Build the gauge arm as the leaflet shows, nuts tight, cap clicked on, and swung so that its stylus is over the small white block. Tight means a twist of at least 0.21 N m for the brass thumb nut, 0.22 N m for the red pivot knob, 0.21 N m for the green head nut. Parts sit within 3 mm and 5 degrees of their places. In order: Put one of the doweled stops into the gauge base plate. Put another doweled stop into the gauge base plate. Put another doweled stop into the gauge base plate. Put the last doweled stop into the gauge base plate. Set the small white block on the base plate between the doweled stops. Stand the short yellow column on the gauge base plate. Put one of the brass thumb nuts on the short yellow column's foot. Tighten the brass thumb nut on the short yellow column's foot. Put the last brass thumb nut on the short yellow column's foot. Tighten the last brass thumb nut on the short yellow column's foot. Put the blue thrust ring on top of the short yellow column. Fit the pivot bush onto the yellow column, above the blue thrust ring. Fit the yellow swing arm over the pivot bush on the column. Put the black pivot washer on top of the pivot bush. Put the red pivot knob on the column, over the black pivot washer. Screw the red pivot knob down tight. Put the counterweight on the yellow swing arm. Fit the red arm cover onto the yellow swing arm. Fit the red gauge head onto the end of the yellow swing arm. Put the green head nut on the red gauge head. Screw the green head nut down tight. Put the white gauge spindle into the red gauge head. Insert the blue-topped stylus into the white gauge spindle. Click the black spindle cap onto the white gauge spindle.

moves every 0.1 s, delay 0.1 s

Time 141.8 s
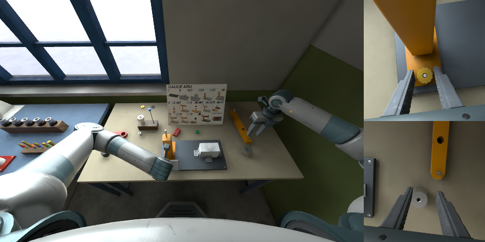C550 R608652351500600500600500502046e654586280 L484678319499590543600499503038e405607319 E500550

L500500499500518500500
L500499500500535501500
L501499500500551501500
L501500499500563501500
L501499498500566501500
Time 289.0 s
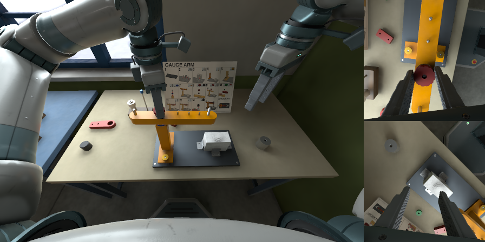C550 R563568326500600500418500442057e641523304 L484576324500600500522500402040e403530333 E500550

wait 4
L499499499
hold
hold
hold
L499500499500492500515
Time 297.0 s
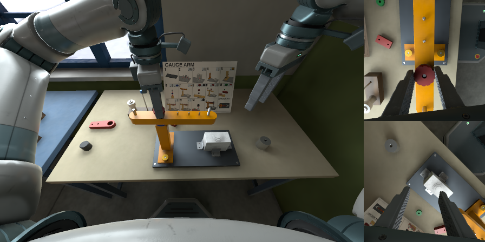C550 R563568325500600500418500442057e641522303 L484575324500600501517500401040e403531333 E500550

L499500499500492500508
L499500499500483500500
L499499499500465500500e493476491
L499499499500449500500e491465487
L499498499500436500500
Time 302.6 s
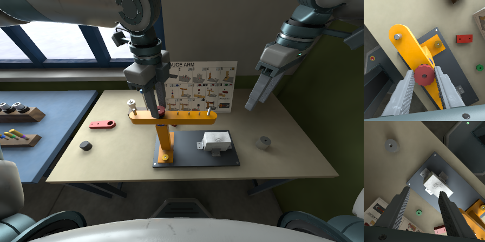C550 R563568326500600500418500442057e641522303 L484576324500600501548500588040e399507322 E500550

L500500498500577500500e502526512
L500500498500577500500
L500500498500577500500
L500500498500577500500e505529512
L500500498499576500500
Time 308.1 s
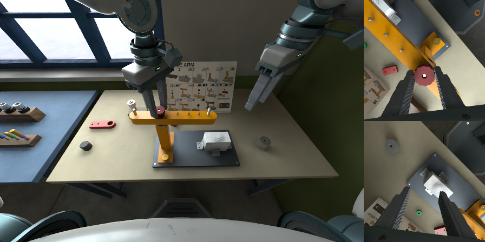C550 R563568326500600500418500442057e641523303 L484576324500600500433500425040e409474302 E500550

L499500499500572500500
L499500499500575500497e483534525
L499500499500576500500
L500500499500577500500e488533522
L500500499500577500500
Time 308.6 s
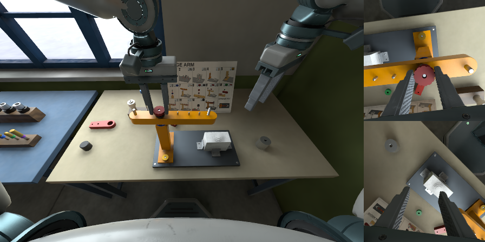C550 R563568326500600500418500442057e641522303 L484576324500600500400500506040e404484309 E500550

L500500499500577500500e491532521
L500500499500577500500
L500500499500577500500e493530518
L500500499500577500500
L500500499500576500500
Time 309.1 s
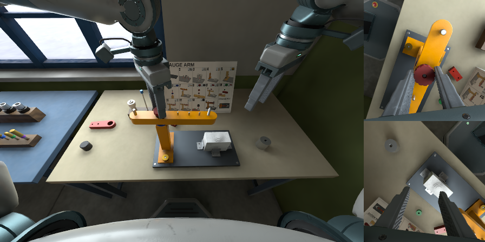C550 R563568326500600500418500442057e641523303 L484576324500600501467499594040e400498318 E500550

L500500499500576500500e497530516
L500500498500577500500
L500500498500577500500
L500500498500577500500e500529514
L500500498500577500500
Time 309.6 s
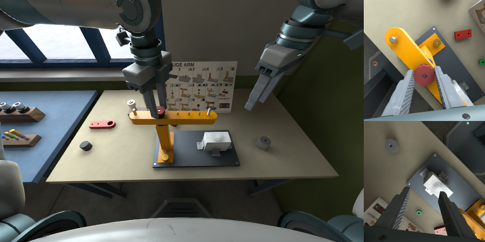C550 R563568325500600500418500442057e641522303 L484576324500600501566500576040e399510324 E500550

L500500498500577500500e501527512
L500500498500577500500
L500500498500577500500
L500500498500576500500e504527511
L500500498500576500500
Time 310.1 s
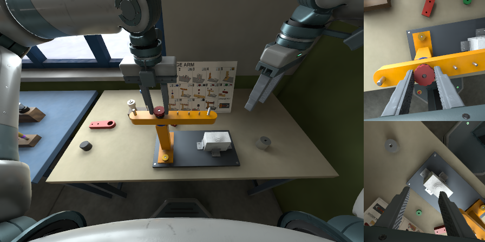C550 R563568325500600500418500442057e641522303 L484576324500600501600500490040e400518328 E500550

L499500498500576500500
L499500498500575500500e505526509
L499500498500570501500
L499500498500557501500
L499500498500542500500
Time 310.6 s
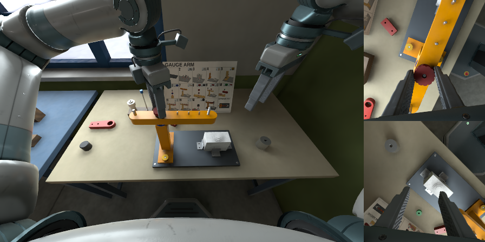C550 R563568325500600500418500442057e641522303 L484576324500600501538500407040e402529332 E500550

L499500498500525500500
hold
hold
hold
hold
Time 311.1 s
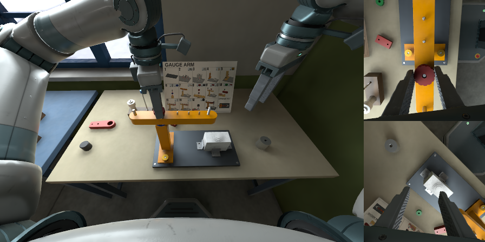C550 R563568325500600500418500442057e641522303 L484576324500600501516501401040e403531333 E500550

L499500498500493500508
L499500498500483500500
L499500499500467500500e496489496
L499499499500452500500
L499499500500439500500
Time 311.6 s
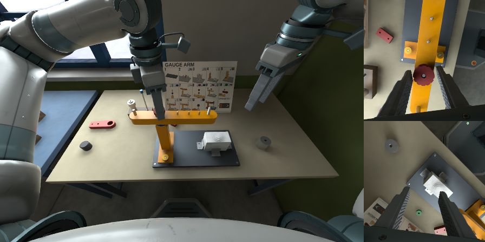C550 R563568325500600500418500442057e641522303 L484576324500600500537500407048e402530332 E500550

L500499499500432499500e494480492
L500499499500428499500
L499499499500427499500e494477490
L499499499500427500500
L499499499500427500500e496474489
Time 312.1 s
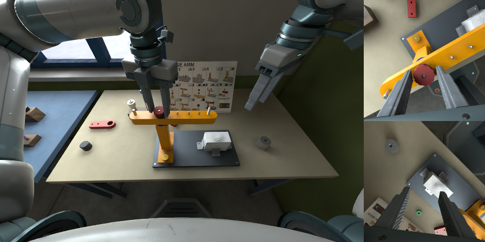C550 R563568326500600500418500442057e641522303 L484576324500600500597500475048e400522329 E500550

L499499499500427500500
L499499499500426499500
L499499499500426499500e498478489
L499499499500426499500
L500499499500427500500e500474488
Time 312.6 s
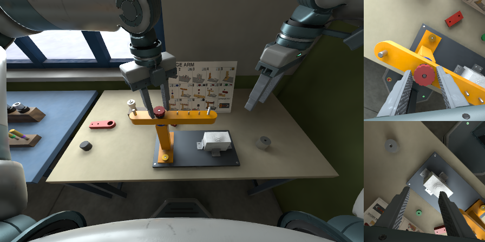C550 R563568326500600500418500442057e641522303 L484576324500600500565500576048e399510324 E500550

L500499498500427500500
L500499498500427500500
L499499499500426500500e502475487
L499499499500426500500
L499499499500426499500e504473484
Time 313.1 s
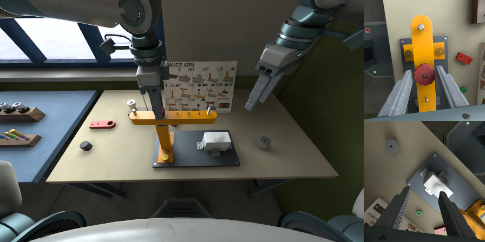C550 R563568326500600500418500442057e641523303 L484576324500600500470500595048e400499319 E500550

L499499499500427499500
L499499499500427499500e506472483
L499499499500427500500
L499499499500427500500
L499499499500429500500e511473482
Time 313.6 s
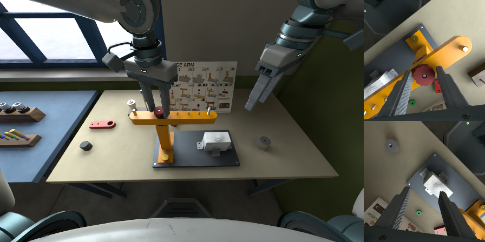C550 R563568326500600500418500442057e641523303 L484577324500600500403500525048e402488312 E500550

L499499499500434500500
L499499499500446499500
L500499499500461499500
L499499499500477499500
L499499499
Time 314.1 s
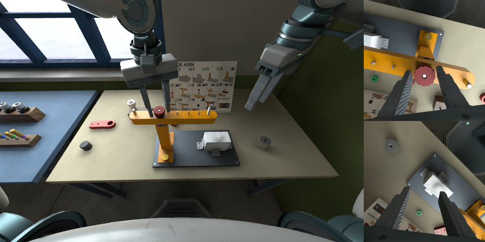C550 R563568326500600500418500442057e641522304 L484576324500600500409500459048e405481307 E500550

hold
hold
hold
L499499499500508500460e501502503
L499499499500518500460
L499500499500536500460
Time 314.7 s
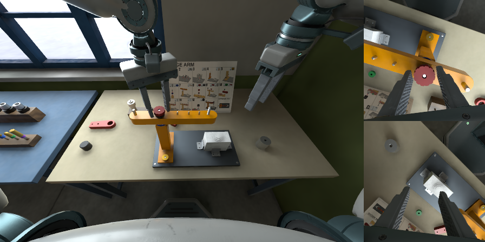C550 R563568326500600500418500442057e641522303 L484576324500600500410500456039e405480306 E500550

L499500499500553500490e492523517
L499500499500566500490
L499500499501573500490
L499500499501576500500e491532520
L499500499501577500500
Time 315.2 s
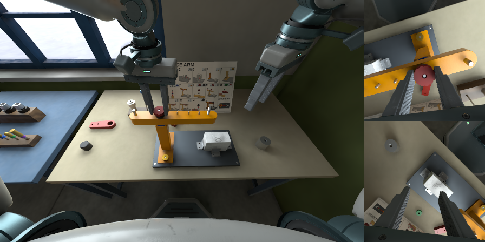C550 R563568326500600500418500442057e641523303 L484576324500600500405500532039e401491313 E500550

L499500499501578500500
L500500499501578500500e496530518
L500500499501578500500
L500500499501578500500
L500500499501578500500e499529515
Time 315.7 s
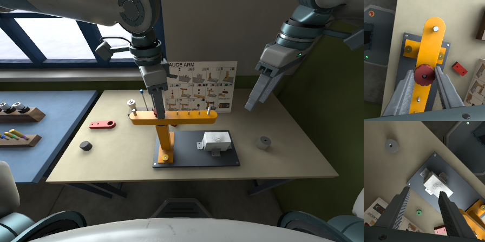C550 R563568326500600500418500442057e641522303 L484576324500600500483500598039e399502320 E500550

L500500499501578500500
L500500498501578500500
L500500498500575500500e501526513
L500500498500562500500
L500500498500547500500
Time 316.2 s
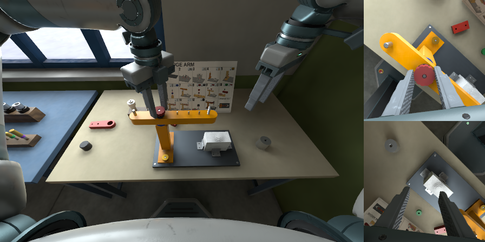C550 R563568325500600500418500442057e641522303 L484576324500600500577500564039e399512325 E500550

L499500498500535500500
L499500498500530500500
L499499499500493500500
hold
hold
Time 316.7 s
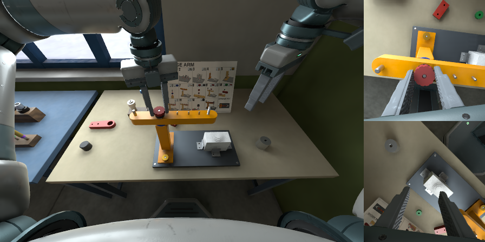C550 R563568325500600500418500442057e641522303 L484576324500600500594500535039e399515326 E500550

hold
hold
L500499499500502500500
L500499499500505500500
L500499499500508500500e501501501
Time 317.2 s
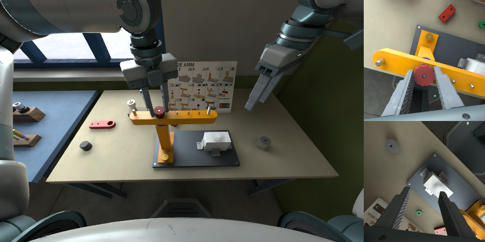C550 R563568326500600500418500442057e641522303 L484576324500600500590500544039e399515326 E500550

L500499499500509500500
L499499499500507500500
hold
hold
hold
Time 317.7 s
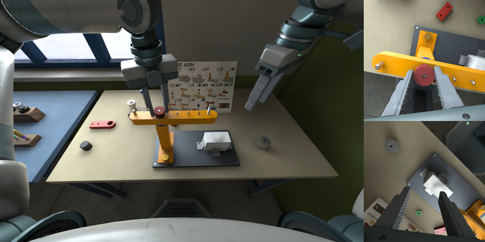C550 R563568326500600500418500442057e641523303 L484576324500600500593500536039e399515326 E500550

hold
L499499499500501500515
L500499499500501500512
hold
hold
hold
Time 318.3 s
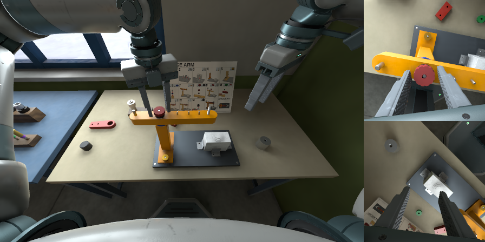C550 R563568326500600500418500442057e641523303 L484576324500600500594500535051e399515326 E500550

hold
L499499498500503500460
L499499498500506500460
L500499499501509500490
L499499499501509500490
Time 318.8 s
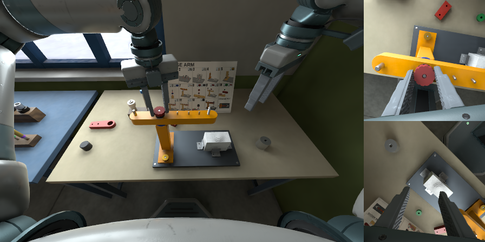C550 R563568326500600500418500442057e641523303 L484576324500600500595500531039e400515327 E500550

L499499499500507500490
L499499499500505500500
hold
hold
hold
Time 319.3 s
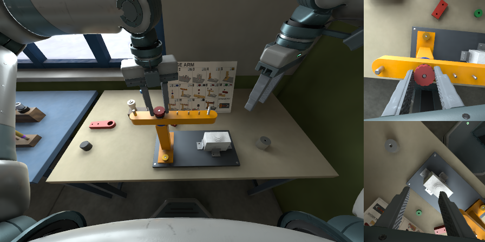C550 R563568326500600500418500442057e641523303 L484576324500600500597500526039e399516327 E500550

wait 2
L500499498500501500514
L500499498500501500512
hold
L499500499
hold
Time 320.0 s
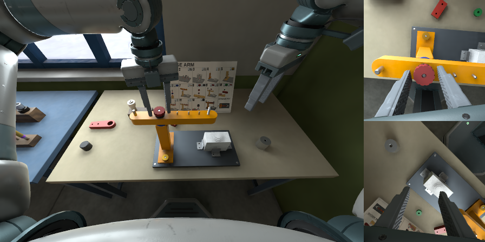C550 R563568326500600500418500442057e641523303 L484576324500600500597500525051e400516327 E500550

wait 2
R504504499500501500520 L499491499500500500505
R509511499500504500500 L498482499
R520524500500507500500 L489468502
R531536501500511500500 L477462506
R541548502500514500500 L457475513e461499478
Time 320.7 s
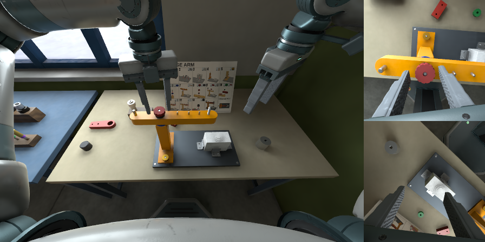C550 R567573326500600500416500446077e646527300 L482571325500600500597500525056e397513325 E500550

R547555502500517500500 L440497518e446516474
R550559502501518500500 L428516523e437531471
R550560503501518500500 L423526524e436538468
R551561502501518499500 L422530524500499500500e439539464
R552561502500518499500 L422531524
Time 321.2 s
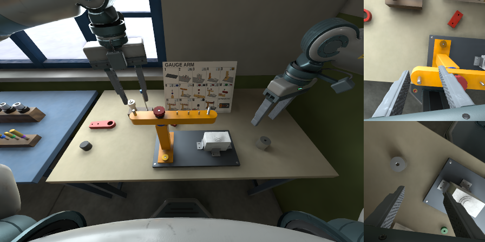C550 R586595328499600500406499467077e659542283 L458571333500600500597500525056e374523313 E500550

R550558502500517499500 L422532524
R545552502501516500500 L422531524
R535540501501512500500 L426530523
R525528501501509499500 L432528521e469524465
R514515500 L446522516
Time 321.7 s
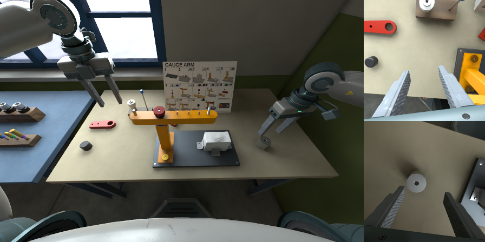C550 R604616329499600500401499488077e665551269 L428584343501600499597499525056e356536297 E500550

L461515512
L478508507
hold
hold
hold
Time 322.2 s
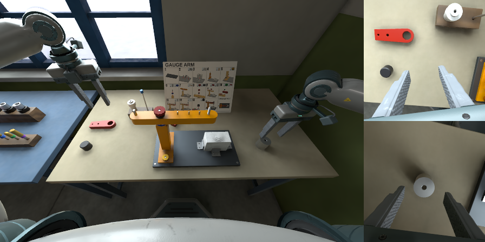C550 R606619329500600500400500491077e666551268 L415589347500600500597500525056e353539292 E500550

hold
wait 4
R500504499
R500511499
R500522499
R500531499e501505501
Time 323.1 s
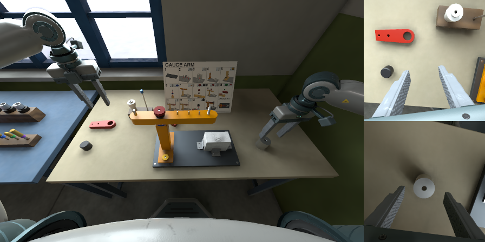C550 R606622329501600500400501491077e665552268 L415589347500600500597500525056e353539292 E500550

R500535499 L501499499
R501534499
R500528499
R500522499
hold
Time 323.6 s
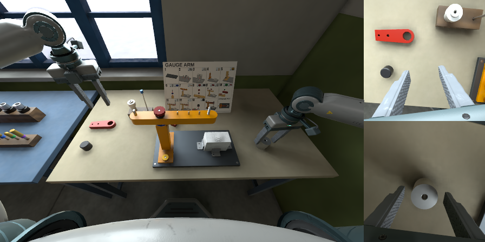C550 R606635329500600500400500491077e665555269 L416589347500600500597500525056e353539292 E500550

R500506498
hold
hold
hold
R500499499500500501460
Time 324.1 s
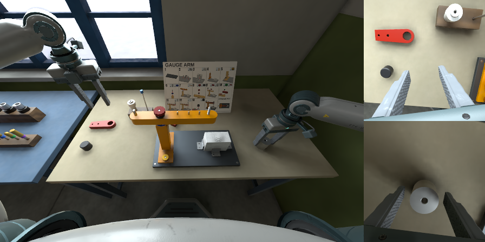C550 R606637329500600500400500491077e665555269 L416589347500600500597500525056e353539292 E500550

R500499500500500501460
R500499500500500500460
R500499499500500500490
R500498500500500500490
R499492500500500500490
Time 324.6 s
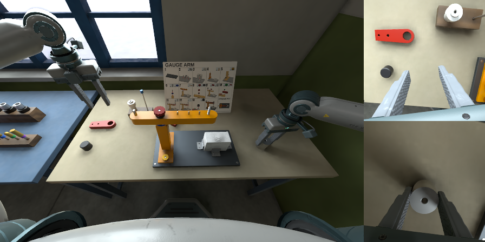C550 R606637329500600500400500491050e665555269 L416589347500600500597500525056e353539292 E500550

R497482499
R489465499
R478449498 L499499498
R464436498
R453431498e485478537 Le501500502
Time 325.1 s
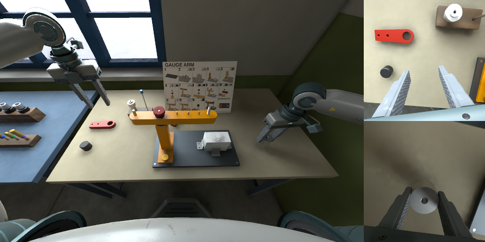C550 R601624329500600500400500491050e664552272 L415589347500600500597500525056e353539292 E500550

R445429498e481474546
R443430498e475469551
R442431497e470466553
R442431497e467462552
R442430496e463458550
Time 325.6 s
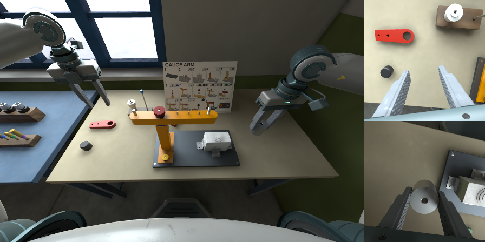C550 R579598328500600500400500491050e655541290 L416589347500600500597500525056e353539292 E500550

R442430496e458454548
R442431496e454452545
R440432497e450451542
R438435497e446451539
R434440497e441451536
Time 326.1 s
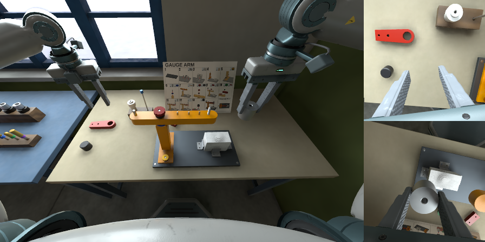C550 R556572327500600499400500491050e637522308 L416589347500600500597500525056e353539292 E500550

R430446496e436453534
R426453496e431456531
R422462496e427460529
R419470496e423466527
R416480495e420472524
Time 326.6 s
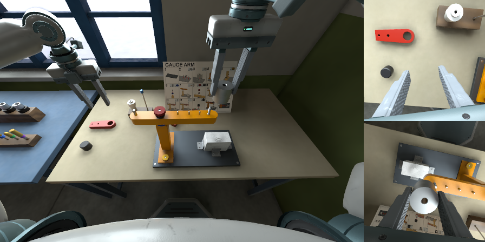C550 R527555326501600499400501491050e610504320 L416589347500600500597500525056e353539292 E500550

R415489495e418479522
R415497495e417485519
R415503496e417491516
R415507496e417495512
R416509496e417499508
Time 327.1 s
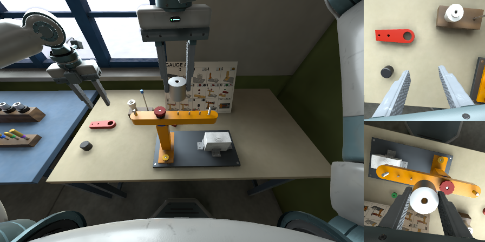C550 R497553325501600499400501491050e583498327 L416589347500600500597500525056e353539292 E500550

R421512496e422503504
R430515497e431507502
R452518498e452509502
R474518499
R492513499
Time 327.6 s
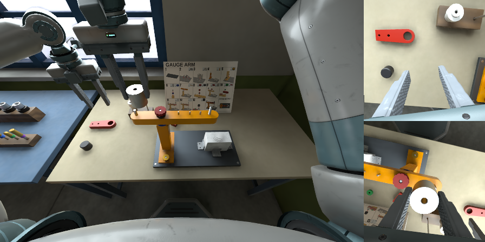C550 R468560324501600500400501491050e553499329 L416589347500600500597500525056e354539292 E500550

hold
R502501499
R501498499
hold
hold
